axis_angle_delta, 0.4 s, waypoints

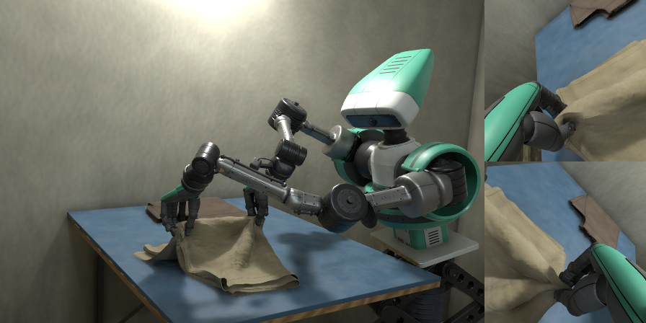R 508 17 899, -1 0 -100, 43 -90 0, 1, tips 16 33 124, 22 50 125, 4 50 126, -13 47 122, -27 49 109. L 707 78 891, 0 2 -100, -40 92 2, 1, tips 19 -42 122, 20 -60 126, 4 -56 125, -12 -51 122, -28 -52 110. Base. Camera 910 1335 1270, -26 -95 -15, -97 25 5

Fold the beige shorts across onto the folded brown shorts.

right position: -0.1 0.0 0.2; rotation: 0.81 -0.56 0.17 0.3; gripper: 0.0; thumb: 0.4 3.6 -1.7; index: -0.4 -2.2 -1.1; middle: 0.1 -1.2 -0.7; ring: 0.0 0.1 0.0; little: 0.0 0.1 0.0
left position: 0.0 0.0 0.2; rotation: 0.51 -0.85 0.11 0.2; gripper: 0.0; thumb: 0.1 -2.7 -1.4; index: -0.1 2.2 -1.0; middle: 0.1 1.0 -0.5; ring: 0.0 0.0 -0.1; little: 0.0 0.0 0.0
base: 0.0 0.0 0.0
